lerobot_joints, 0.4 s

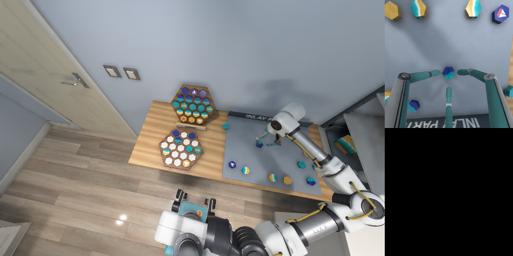R joints 116 58 -100 109 102 -94 -10, 573 -308 69, -1 0 -100, 50 86 0, 52, tips 0 -32 199, 28 16 200, -28 16 199. Torso joints 273. Base. Camera 130 8 880, 46 13 -88, 26 -97 -1
{"j1.pos": 116.0, "j2.pos": 58.0, "j3.pos": -100.0, "j4.pos": 108.7, "j5.pos": 102.4, "j6.pos": -93.8, "j7.pos": -9.6, "grip.pos": 30, "thumb_x.pos": 0.0, "thumb_y.pos": -32.1, "thumb_z.pos": 198.9, "index_x.pos": 27.8, "index_y.pos": 16.1, "index_z.pos": 199.5, "middle_x.pos": -28.1, "middle_y.pos": 16.4, "middle_z.pos": 199.4, "t1.pos": 272.9, "forward.pos": 0.0, "left.pos": 0.0, "turn_left.pos": 0.0}

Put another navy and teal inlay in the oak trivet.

{"j1.pos": 115.6, "j2.pos": 58.1, "j3.pos": -100.2, "j4.pos": 109.0, "j5.pos": 101.9, "j6.pos": -93.4, "j7.pos": -9.5, "grip.pos": 30, "thumb_x.pos": 0.0, "thumb_y.pos": -32.2, "thumb_z.pos": 198.9, "index_x.pos": 27.8, "index_y.pos": 16.3, "index_z.pos": 199.5, "middle_x.pos": -28.2, "middle_y.pos": 16.4, "middle_z.pos": 199.3, "t1.pos": 272.9, "forward.pos": 0.0, "left.pos": -0.2, "turn_left.pos": 0.0}
